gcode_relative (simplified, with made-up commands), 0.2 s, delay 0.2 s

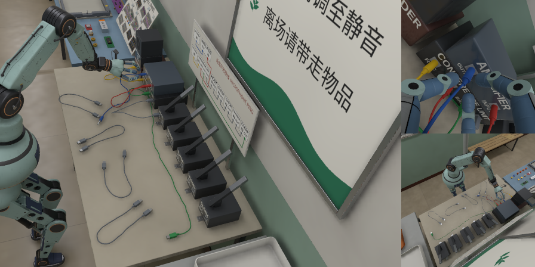R 583 323 116, 92 1 -40, 21 -87 45, 26, tips 0 -22 146, 17 10 146, -18 11 146. Base. Camera 128 -1348 1358, 34 64 -69, 93 -36 13

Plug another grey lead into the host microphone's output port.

G91 G1 X-33.0 Y-23.6 Z-2.6 A0.2 B1.9 C-12.7 S32.3
